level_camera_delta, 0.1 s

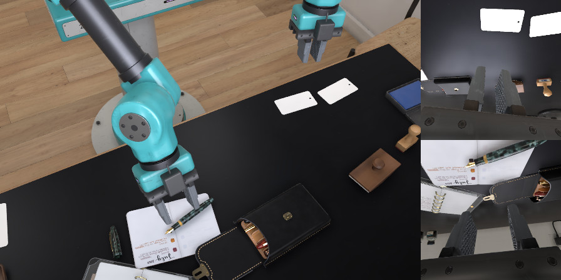R -59 662 334, 25 88 -41, 85 0 52, 46. L 213 595 665, -3 98 -18, 98 6 19, 19. Camera 774, 0 81 59, 100 0 0

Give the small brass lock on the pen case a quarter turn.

R451490512504501502540 L490514446490514500499
